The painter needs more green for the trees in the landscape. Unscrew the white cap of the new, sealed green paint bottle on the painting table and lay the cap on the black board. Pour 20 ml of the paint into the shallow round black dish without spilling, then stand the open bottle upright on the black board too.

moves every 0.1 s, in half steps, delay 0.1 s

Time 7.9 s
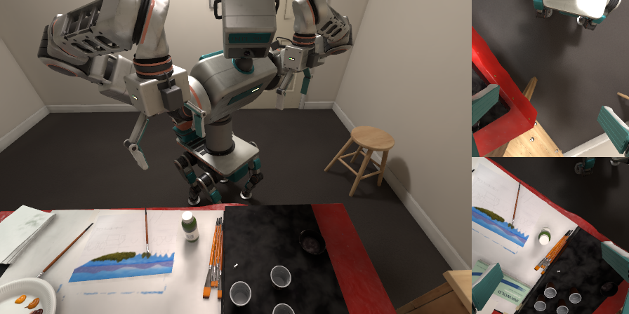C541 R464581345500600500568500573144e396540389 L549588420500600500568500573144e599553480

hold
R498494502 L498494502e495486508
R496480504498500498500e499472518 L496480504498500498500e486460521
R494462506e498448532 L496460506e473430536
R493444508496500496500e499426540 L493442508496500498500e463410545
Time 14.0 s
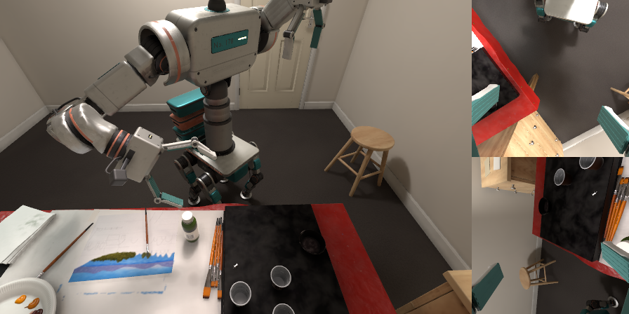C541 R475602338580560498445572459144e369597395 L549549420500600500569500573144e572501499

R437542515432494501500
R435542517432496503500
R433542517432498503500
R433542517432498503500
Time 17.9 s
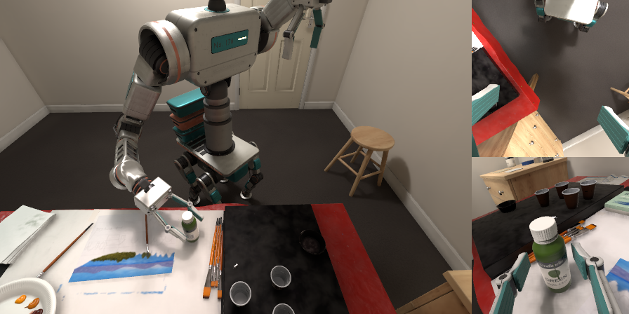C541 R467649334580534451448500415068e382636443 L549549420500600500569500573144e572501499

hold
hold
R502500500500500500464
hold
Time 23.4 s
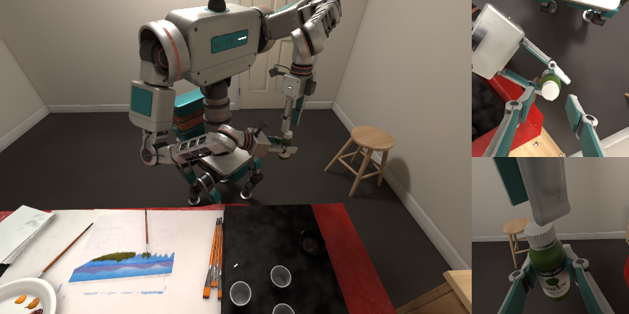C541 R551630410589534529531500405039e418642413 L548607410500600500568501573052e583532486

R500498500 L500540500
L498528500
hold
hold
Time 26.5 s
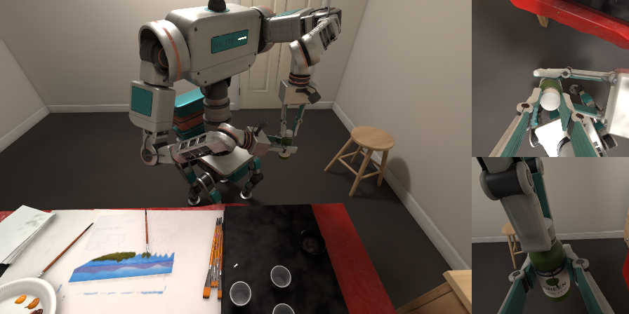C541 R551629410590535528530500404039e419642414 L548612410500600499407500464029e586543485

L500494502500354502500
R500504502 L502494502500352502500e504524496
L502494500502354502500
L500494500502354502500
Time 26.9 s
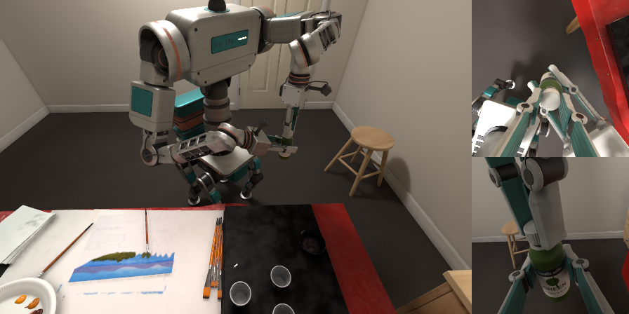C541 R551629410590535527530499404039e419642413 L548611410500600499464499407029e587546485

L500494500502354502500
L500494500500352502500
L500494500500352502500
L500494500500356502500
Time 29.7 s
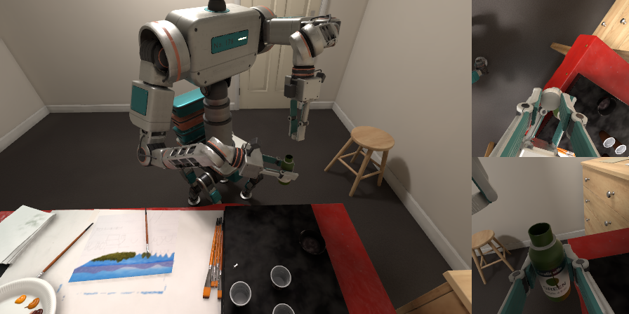C541 R545630372594534501501500400039e416641411 L551605394504597477528477407029e586548484

R479502368500532500500 L507512454483576485500
R479502368500532500500 L507518454483576485500
R480502366500532500500 L507526452483574479500
R479502368500532500500e529496482 L508536450484574475500
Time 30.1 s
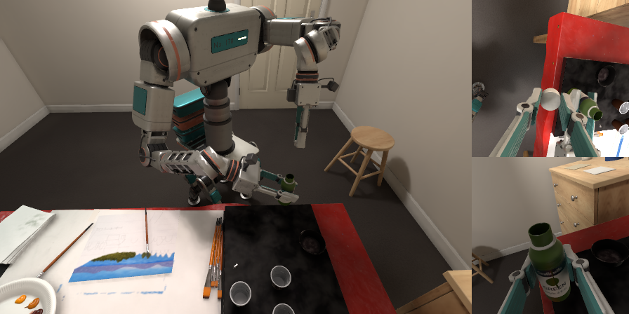C541 R542631350593534485483500401039e419640408 L552608386501595468484468407029e587551484

R479502368500532500500e533496482 L510544449484572469500
R479502370500532500500e537494481 L510554447483570465500
R481502376500530502500e536492479 L510556445483570463500
R482500390500528502500 L510558445481568463500
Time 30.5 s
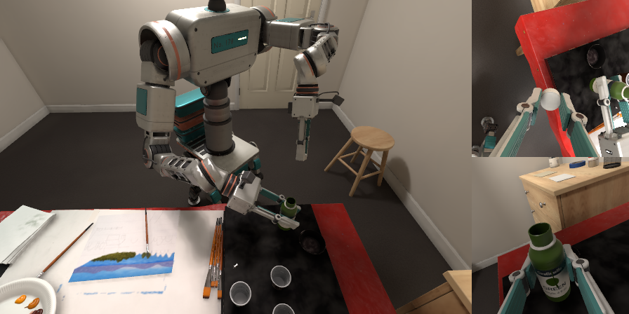C541 R538631328589534469467501406039e424638405 L554616377503591459443468425029e585555482

R486500415500522500500 L510558447483568463500
R490500441500516500500 L510560447483568463500
R494500468 L508558446483570463500
L508558446483570465500
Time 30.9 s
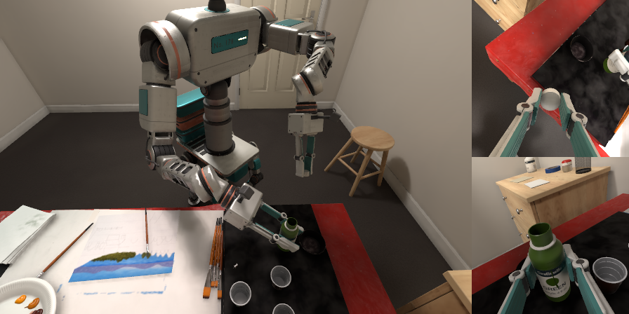C541 R536631316585534460457501410039e428637402 L555625368503586449413478456029e583562480

L508558448483568465500
L510560451482564467500
L507562458484554471500
L506562468488542477500
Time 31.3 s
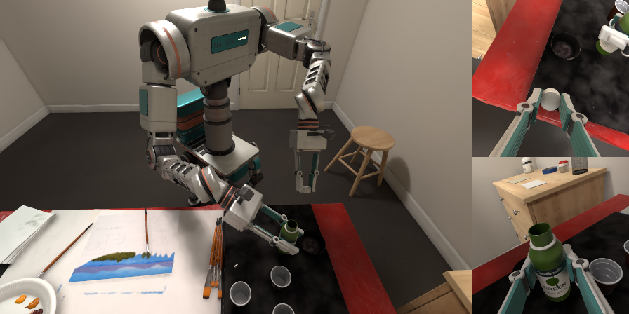C541 R536631316585534459457500410039e428637402 L557635360499581441400493493029e580570479

R500500500 L503560480491526485500
L501556488495514492500
L500544494
L502530498
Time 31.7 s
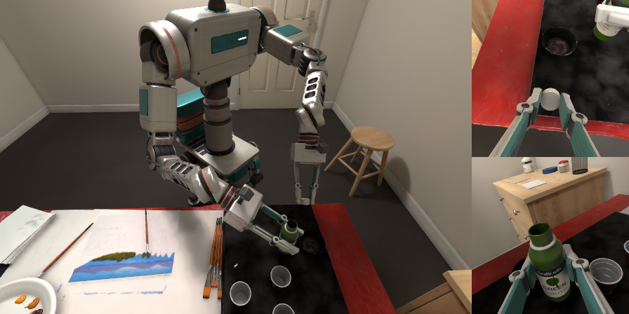C541 R536631316585534459457500410039e428637402 L557645357497578438400500505029e577576479

L500518500
hold
hold
hold
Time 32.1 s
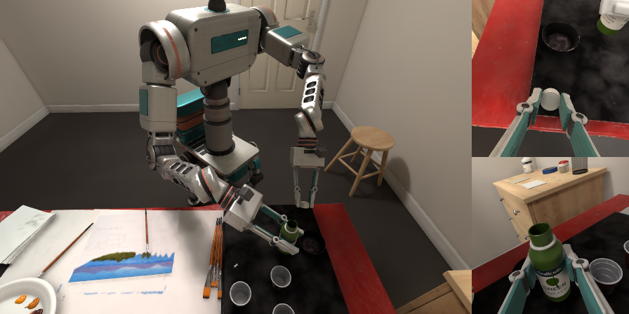C541 R536631316585534459457500410039e428637402 L557647357497578438400500505029e577578479

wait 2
L500504500
L500508500
L500512500
L500512502
L500512502
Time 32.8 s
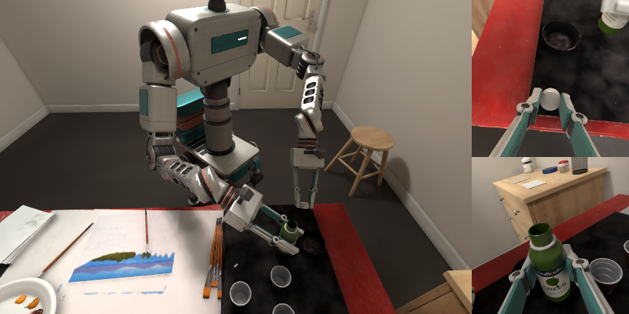C541 R536631316585534459457500410039e428637402 L557648357497578438400500505029e576579478

L500512502
L502512500
L500500500
hold
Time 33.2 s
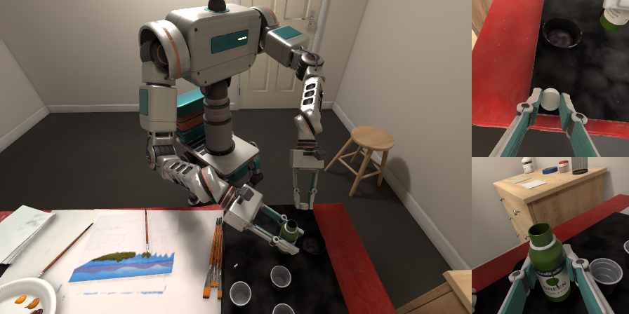C541 R536631316585534459457500410039e428637402 L557649358497578438400500505029e576579479

hold
hold
hold
hold
L500500500500500500518
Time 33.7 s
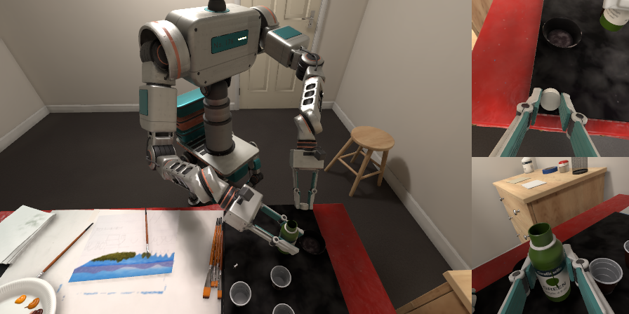C541 R536631316585534459457500410039e428637402 L557649358497578438400500505029e576579479

hold
hold
hold
hold
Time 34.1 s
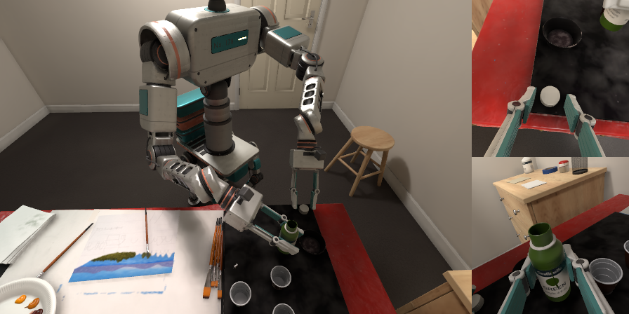C541 R536631316585534459457500410039e428637402 L557649358497578438400500505047e576579479

hold
R504500500498498502500 L500494504
R508502499494498504500 L501484508
R518502497485494507500 L503470518
R526506496477492510500 L504456530
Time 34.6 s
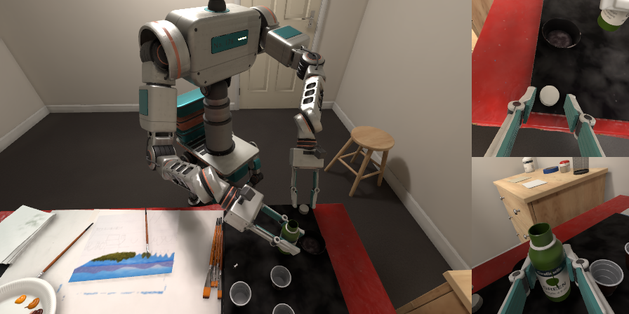C541 R537631316585534460458497409039e428637401 L557647359497578438400500505047e578578480

R536506495471488514500 L503444548
R541508493467488516500 L503436564
R545506493463486517500 L506434583502502500500
R547508493461486519500 L507434597
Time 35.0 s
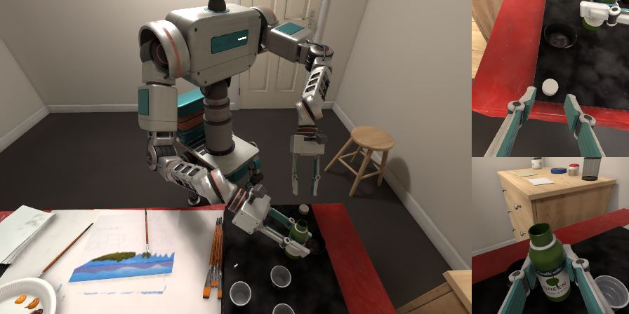C541 R544633315585534459465477409039e431635398 L558637368497578438400501505047e589570486

R545508491461486519500 L506436609
R543510491463486519500 L506438613
R535508490463486519500 L506438615
R525510490463484519500 L506440613
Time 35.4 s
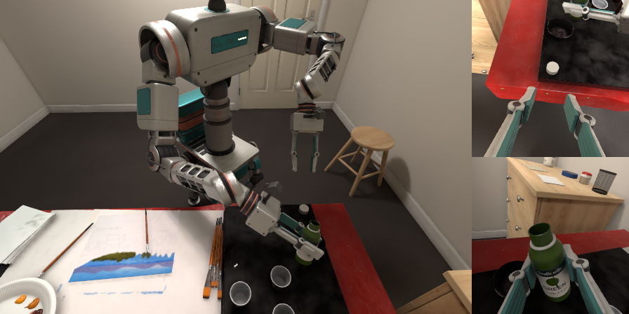C541 R551634313584534458476454414039e433631394 L559627386497578438400501506047e602562499

R515508489463484519500 L504444605
R507510488463484517500e493484479 L504452590
R503510488463484517500 L503464568
R501512488463484517500 L503476548
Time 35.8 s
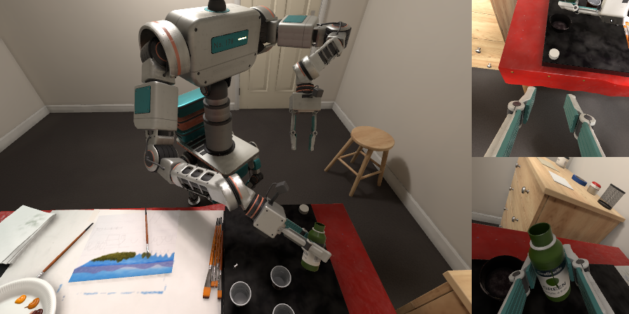C541 R553636311584534459490435425039e433628390 L560618401497578438400501506047e610556510

R501512488463484519500 L502486526
R501514488463484519500
R501512490465486517500 L500498502
R499512492469488514500
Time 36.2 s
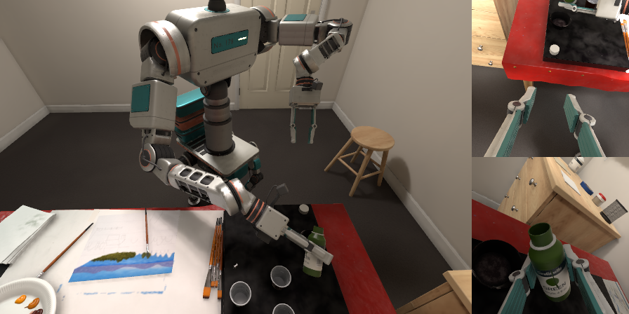C541 R553638309584534459503420440039e431625386 L560617405497579438400500506047e611555513

R500510494477490510500
R500506496483494509500
hold
hold
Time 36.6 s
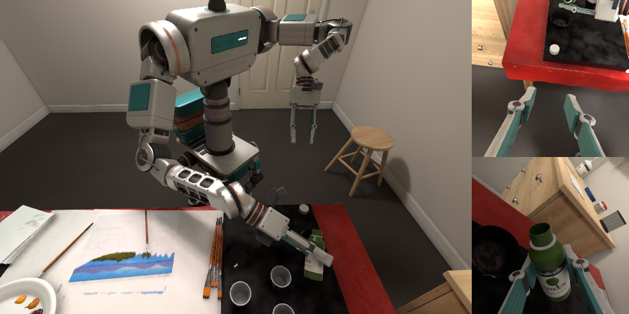C541 R553639309584534458510414450039e430623384 L560617405497579438400500506047e611555513

hold
hold
hold
hold
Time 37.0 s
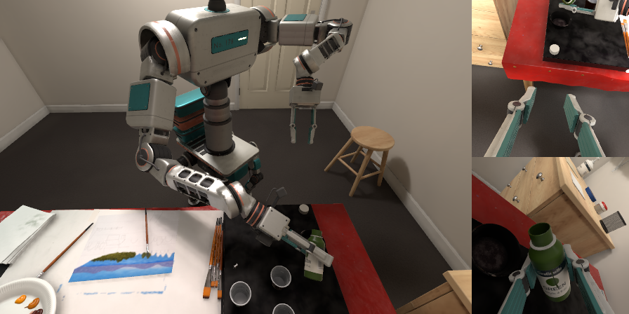C541 R553639309584534458511414450039e430623384 L560617405497579438400500506047e611555513

hold
hold
hold
R502502498494496504500
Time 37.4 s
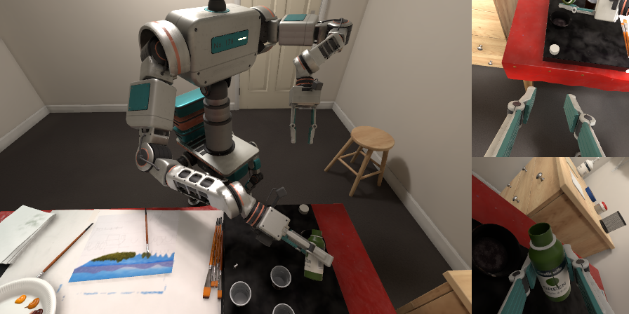C541 R553639309584534458511414450039e430623384 L560617405497579438400500506047e611555513

R504504498485492507500
R506506494475488512500
R508508495467486516500
R510506495463484517500
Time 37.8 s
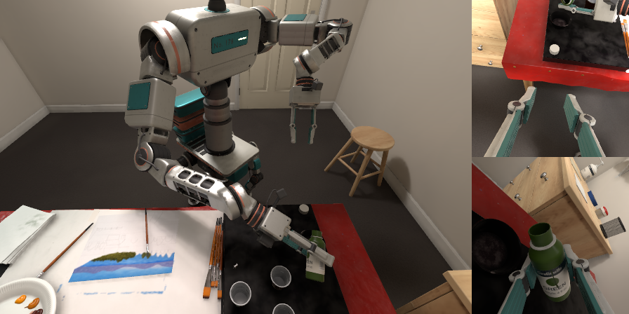C541 R554640308584534459518410461039e429621382 L560617405497579438400500506047e611555513

R508502495461484519500
R508500499461484519500
R508496501461484519500
R508494503461484519500
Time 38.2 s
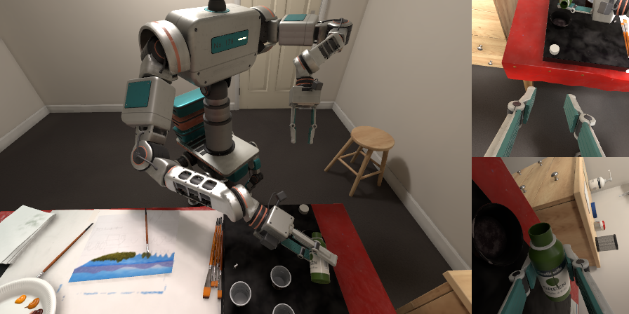C541 R556640307584534459530406485039e429618379 L560617405497579438400500506047e611555513

R508492503463484519500
R506490502467486516500
R506490502473488512500
hold
